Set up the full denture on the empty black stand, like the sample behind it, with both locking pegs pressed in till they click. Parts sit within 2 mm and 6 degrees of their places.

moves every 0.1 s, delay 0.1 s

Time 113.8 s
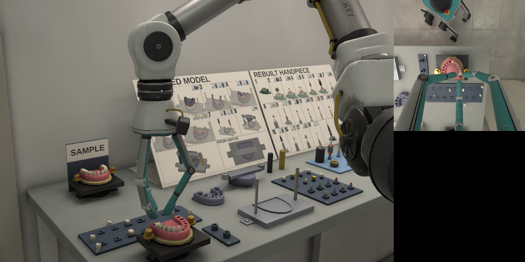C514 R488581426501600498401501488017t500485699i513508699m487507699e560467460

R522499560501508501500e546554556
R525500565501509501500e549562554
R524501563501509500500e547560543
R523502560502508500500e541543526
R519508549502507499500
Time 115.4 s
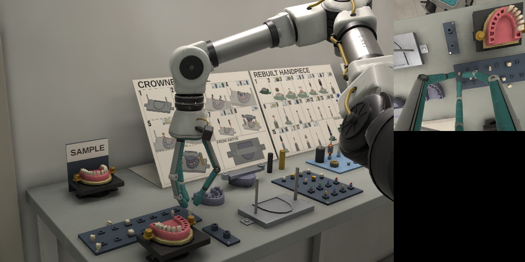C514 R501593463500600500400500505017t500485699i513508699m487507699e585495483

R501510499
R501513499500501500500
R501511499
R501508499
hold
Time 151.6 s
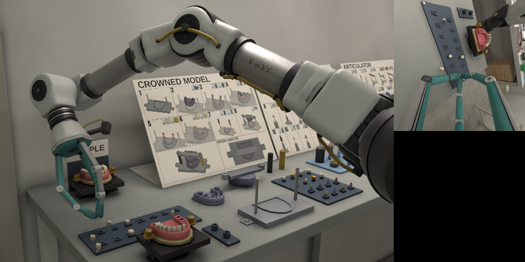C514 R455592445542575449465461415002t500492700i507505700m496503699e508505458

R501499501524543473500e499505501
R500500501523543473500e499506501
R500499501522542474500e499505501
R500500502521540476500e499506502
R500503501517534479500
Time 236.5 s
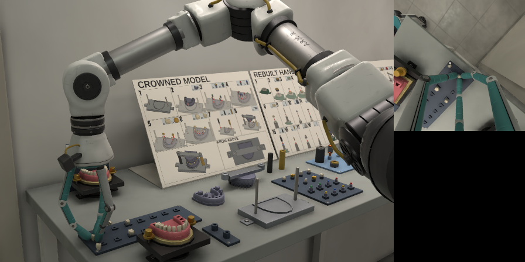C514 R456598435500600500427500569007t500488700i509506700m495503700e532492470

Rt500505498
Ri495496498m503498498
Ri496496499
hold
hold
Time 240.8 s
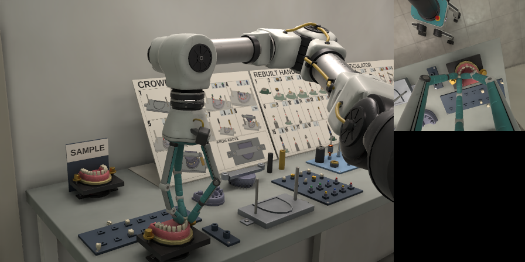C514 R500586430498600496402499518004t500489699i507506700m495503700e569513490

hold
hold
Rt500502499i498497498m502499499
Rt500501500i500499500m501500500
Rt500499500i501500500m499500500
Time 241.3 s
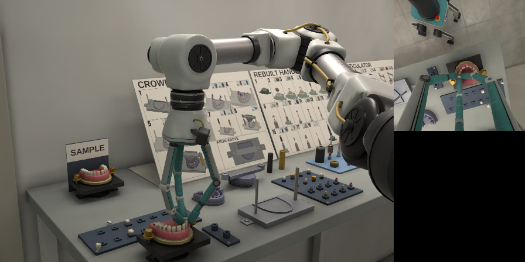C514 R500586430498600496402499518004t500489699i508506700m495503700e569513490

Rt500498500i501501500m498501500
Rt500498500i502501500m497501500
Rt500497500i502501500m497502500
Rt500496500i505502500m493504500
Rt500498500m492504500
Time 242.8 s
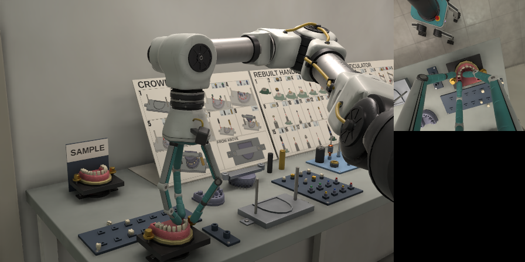C514 R500586430498600496402499519020t500484700i514508700m485508700e569513490

R482487496500546498500e489464486
R478494496500558498500e487458482
R476497495500563498500e485457479
R476498495500565498500e484460478
R476499496500565499500
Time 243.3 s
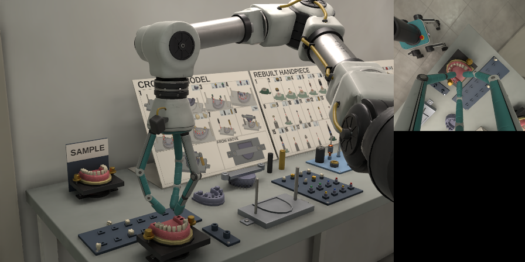C514 R493581429499600497433502574020t500484700i514508700m486508700e564497483

R476498496500566499500
R476499496500566499500
R476499496500566499500
R476499496501565499500
R476498496501565499500e479479476
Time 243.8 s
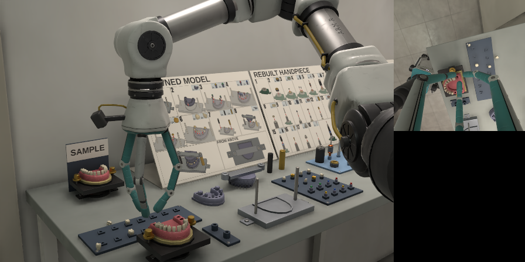C514 R482581428500600498521502598020t500484700i514508700m486508700e556481472

R476498496501565500500e478490484
R476499496501566500500e478502494
R476499496500566500500e478505496
R476499496500565500500e477508497
R476499496501564500500e478508497
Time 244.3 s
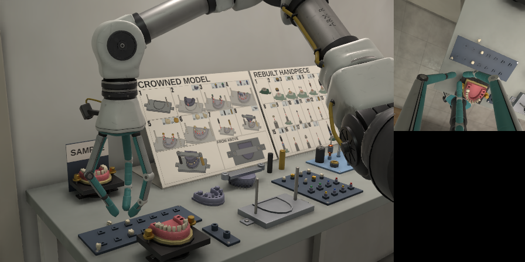C514 R472581426500600499592500540020t500484700i514508700m486508700e546476465

R478501496501561500500e477511498
R480505497501557500500e478508496
R483510497500549500500e480510498
R487516497500540500500e480511498
R492525498500526500500e482513501
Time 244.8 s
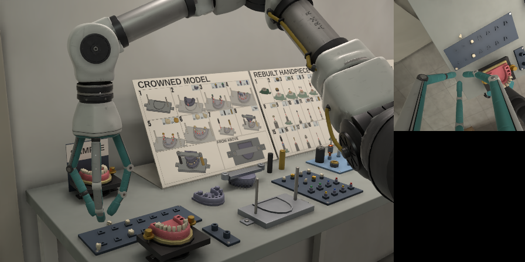C514 R462583425500600500590500456020t500484700i514508700m486508700e538478462

R496531499
R500524499
hold
hold
R501499499
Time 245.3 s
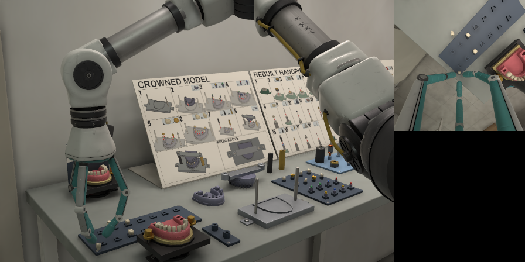C514 R460593425501600500578499437020t500484700i514508700m486508700e532482462

hold
hold
R501504499
R501508499500501500500
R501512499
R501512499
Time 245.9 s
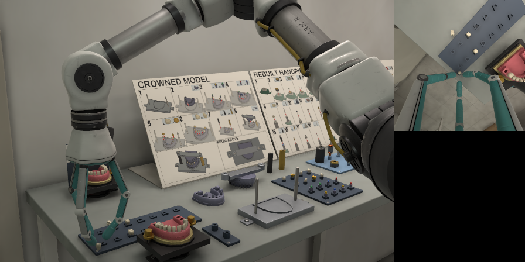C514 R460594425500600500578499437020t500484700i514508700m486508700e532482462

R501509499
R501506499
hold
hold
hold
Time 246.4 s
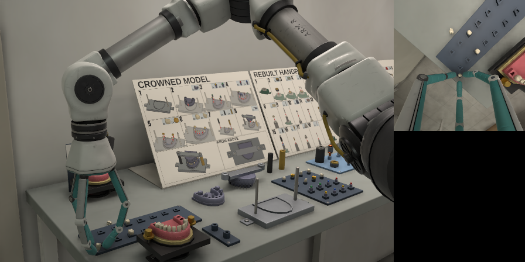C514 R460598425501600500577499437020t500484700i514508700m486508700e530483462

hold
hold
hold
R502499500
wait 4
Rt500505500i495497500m505497500
hold
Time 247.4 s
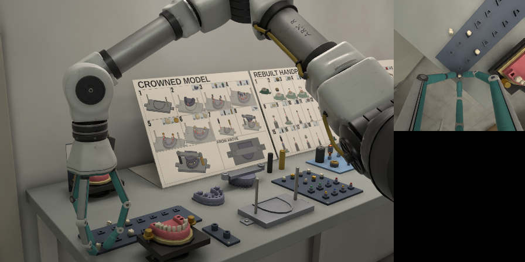C514 R460598425500600499577499437019t500484700i514508700m486508700e530483462

Rt500505500i495497500m505497500
Rt500505500i495497500m505497500
Rt500501500i499499500m505497500
Rt500499500m505497500
Rt500505498i494495497m504497498
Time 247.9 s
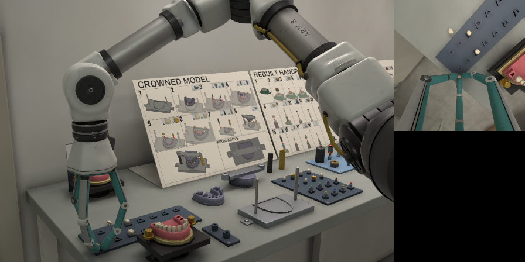C514 R460598425501600500577499437006t500489700i509506701m495503700e530483462

Ri493495497
hold
hold
R501495499
R501489499
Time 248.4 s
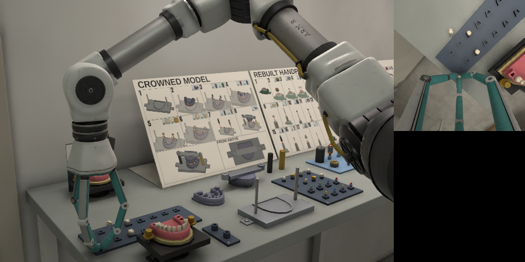C514 R460598425501600500577499437004t500490700i508506700m495503699e530483462

R501476499
R501465499
R501456499
R501456499
R501467499
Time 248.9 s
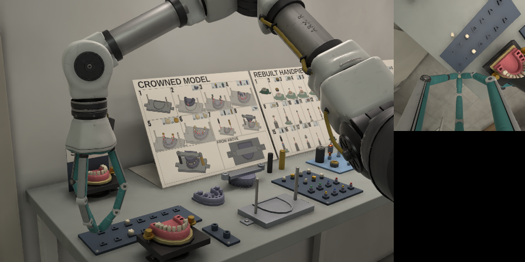C514 R460587425500600499577499436004t500490700i508506700m495503699e534480462

hold
hold
hold
hold
Re499498497
R501499498e499489488
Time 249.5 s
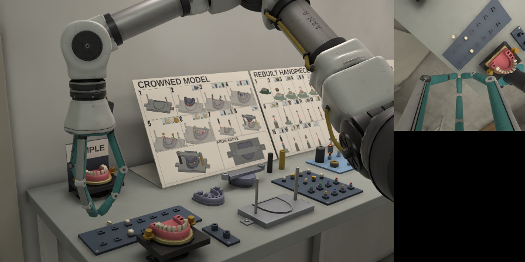C514 R460581425501600500577499437004t500490700i508506700m495503699e536478462

Re499481479
Re499476473
Re499475470
R501498500e499481475
hold
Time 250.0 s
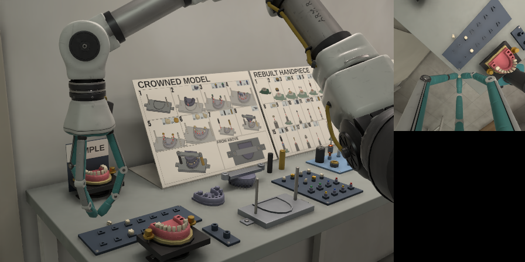C514 R460581425501600500577499437004t500490700i508506700m495503699e537470453

hold
hold
hold
hold
R509499500500478500500i495494498m503499499e504522532
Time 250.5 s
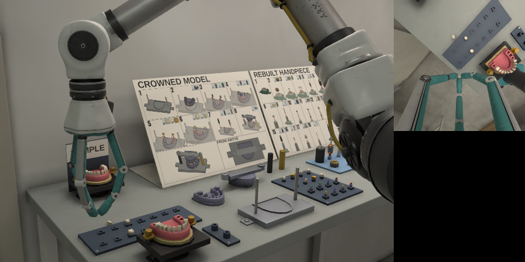C514 R460581425501600500577499437004t500490700i508506700m495503699e537467449

R517499501500457501500e510544557
R523499504499440501500e516552564
R524499506499436501500e517545551
R524498505500434501500
R524498502500434501500
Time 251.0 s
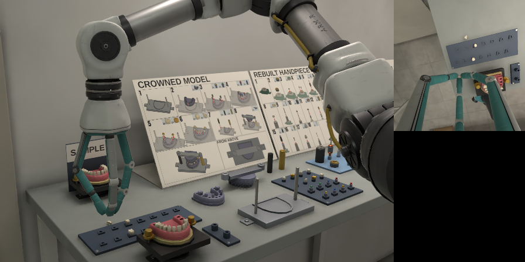C514 R467581427500600499600500498004t500490700i508505700m496503699e542480466

R525498502500434501500
R525499503500434501500
R524499503500434501500
R524498503500434501500
R524498503500434501500
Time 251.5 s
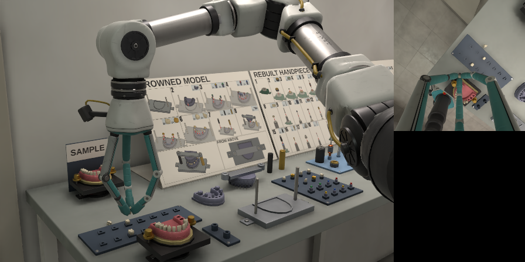C514 R477581428499600498559502580004t500490700i508505700m496503699e550492478

R524499503500434501500
R525499503500433501500
R525499503500433501500e516537518
R524499503500433501500e514540517
R524499504500434501500e513544516
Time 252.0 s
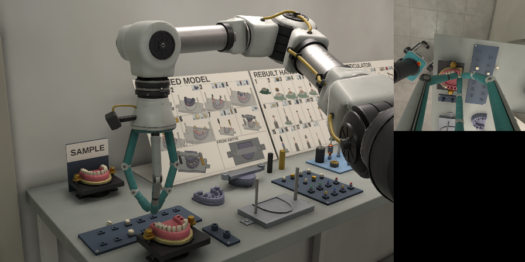C514 R487581430499600497468502595004t500490700i508505700m496503699e556506486

R524499503500434502500e512550515
R524499503500434502500
R523500502500437502500
R521502502500443501500
R516507500500459501500
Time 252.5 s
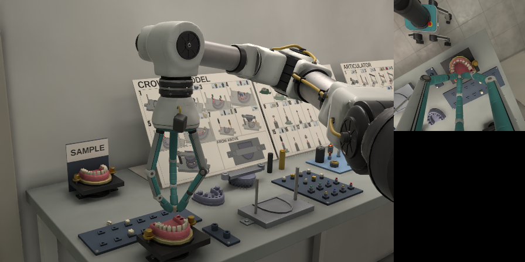C514 R496581432499600496404500530004t500490700i508505700m496503699e561526492

R510511499500476500500
R505510498
hold
Ri494496498m502498499
R501499498501500500500
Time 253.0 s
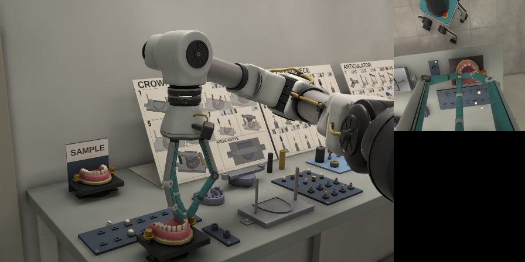C514 R499585432500600496400500501004t500490700i508505700m496503699e561540493

hold
R500498498
hold
hold
R500499499
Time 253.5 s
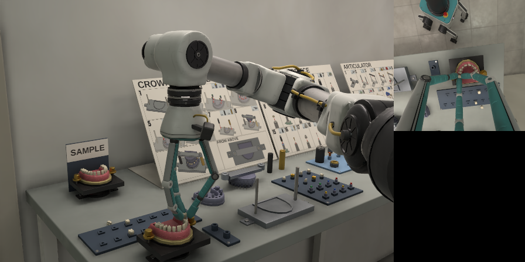C514 R499585432500600496400500501004t500490700i508506700m495502699e561538493

R500500499500501500500i496494498m503499499
R500501498
R501502498
R501502498
hold
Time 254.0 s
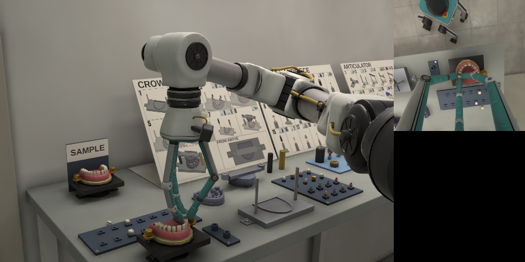C514 R499586432500600496400500502004t500490700i508506700m495503699e561539493

R500500499
hold
hold
Rt500504499i496496498m502499499
Rt500501500i499499500m501500500
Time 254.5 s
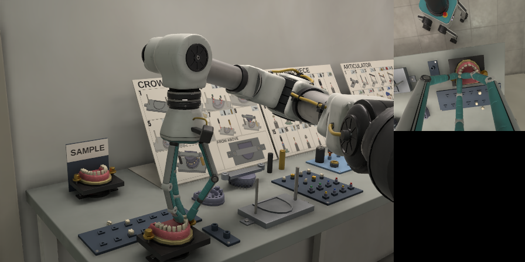C514 R499586432500600496400500502004t500490700i508506700m495503699e561540493

Rt500499500i501500500m499500500
Rt500499500i501501500m498501500
Rt500498500i502501500m498501500
Rt500497500i502501500m497502500
Rt500495500i505503500m494504500
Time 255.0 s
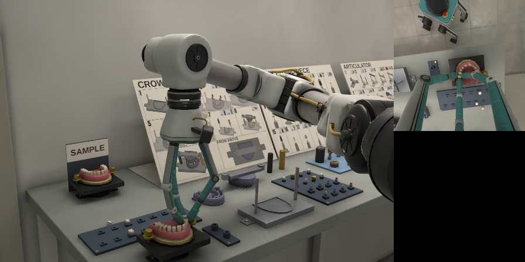C514 R499586432500600496400500502008t500488700i510507700m494504699e561540493

Rt500495500i507503500m491505500
Ri505502499m491505500
Rt500499500i501500500m492504501
Ri499499500
R500499498
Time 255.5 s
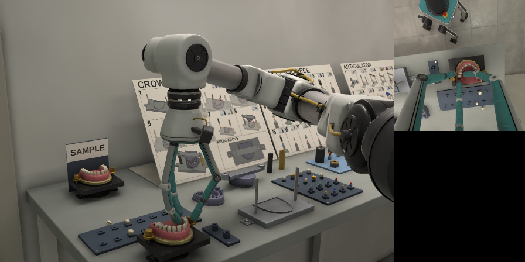C514 R499586432500600496400500502024t500482700i516509700m484509699e561540493

hold
Rm498501501
hold
Rm499501501
hold
R501494498m500501501
R501484498
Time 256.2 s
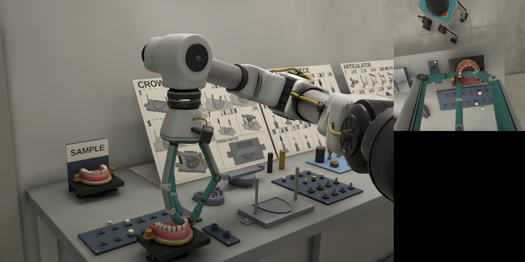C514 R499586432500600496400500502023t500482700i515509700m483509699e561539493

R500480498
R500483498m502499500
hold
hold
hold
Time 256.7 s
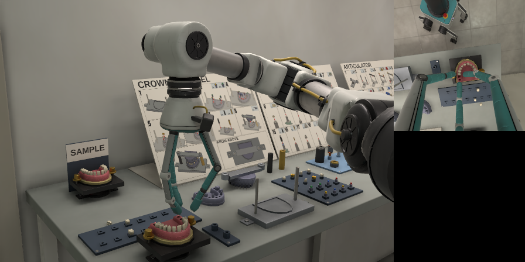C514 R499581432500600496400500502023t500482700i515509700m484509700e561533493

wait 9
R500499498e500506500
Re500506500
Re502504501
Re512479500
Re519455497
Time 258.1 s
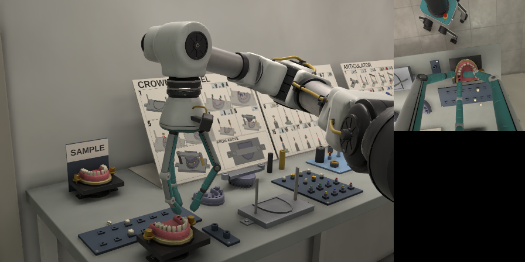C514 R499581431500600496400500502022t500482700i515509700m485509700e562533493

Re525438494
Re527433491
Re518462493
hold
hold
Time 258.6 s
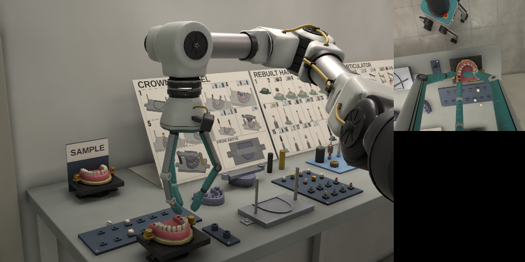C514 R500581431500600497400500502022t500482700i515509700m485509700e568513490

hold
hold
R488498503500519500500e496489496
R477498507501538499500e490475491
R467498510501553498500e484464486
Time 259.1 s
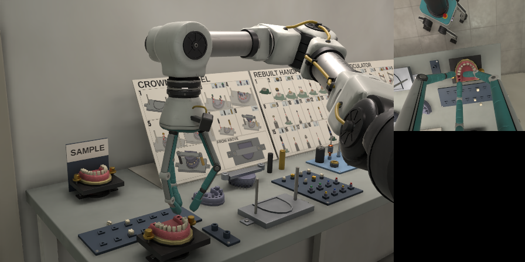C514 R499581432500600496400500506022t500482700i515509700m485509700e569511489

R464499510502557498500
R463499510502558499500
R464499510502558500500
R466501510502555501500
R470504510501550501500
